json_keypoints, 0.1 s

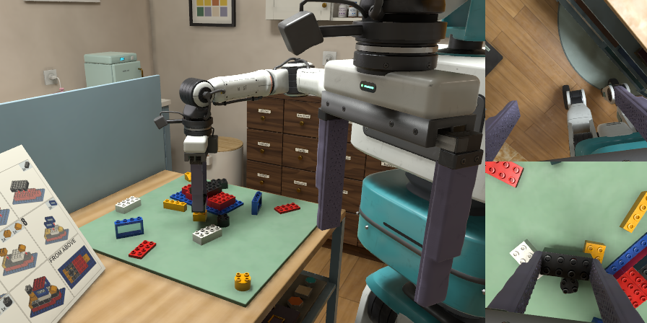R 291 -488 922, 1 0 -100, -44 -90 -1, 62. L 339 155 1145, 0 0 -100, 0 -100 0, 128. Base. Camera 599 431 1354, -39 -86 -33, -91 42 0
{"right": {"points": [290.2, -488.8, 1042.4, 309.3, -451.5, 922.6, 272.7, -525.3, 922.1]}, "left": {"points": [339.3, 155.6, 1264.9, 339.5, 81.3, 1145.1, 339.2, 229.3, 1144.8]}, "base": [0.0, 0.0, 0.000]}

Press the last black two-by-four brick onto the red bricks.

{"right": {"points": [258.7, -521.2, 1046.4, 280.1, -492.0, 926.3, 238.0, -551.5, 926.5]}, "left": {"points": [339.2, 155.5, 1264.9, 339.4, 81.4, 1145.0, 339.2, 229.4, 1144.8]}}
